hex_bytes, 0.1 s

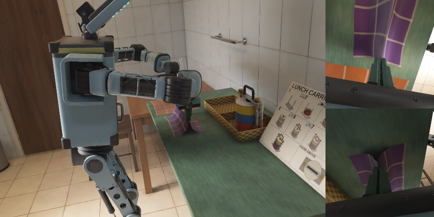R 70 536 1220, -7 98 21, -98 -3 -19, 2. L 23 537 1464, 4 97 -22, -98 0 -19, 2. Base. Camera 1482, -4 36 93, 99 11 0

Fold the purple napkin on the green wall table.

81E87475C8097FA80DF4D8678647757FD801809FF9800800800
